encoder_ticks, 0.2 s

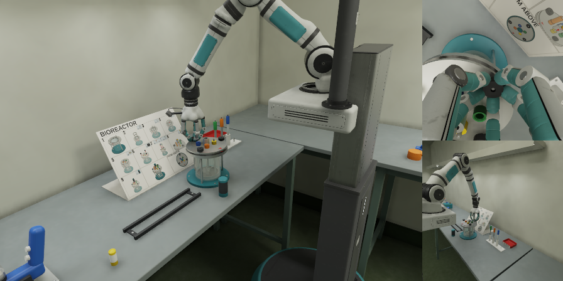R joints -24 41 107 0 33 124, 525 213 177, 0 0 -100, -17 -98 0, 20, tips 0 -18 145, 18 -7 146, 12 15 146, -10 15 146, -17 -6 146. Torso joints 859. Base. Camera -311 1147 673, 57 -73 -38, -79 -61 -4
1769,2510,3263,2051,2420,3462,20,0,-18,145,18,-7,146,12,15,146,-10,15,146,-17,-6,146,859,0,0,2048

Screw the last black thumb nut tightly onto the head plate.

1770,2510,3262,2052,2419,3461,6,0,-4,137,-1,6,133,-1,-2,134,2,-3,134,5,-6,133,859,0,0,2048
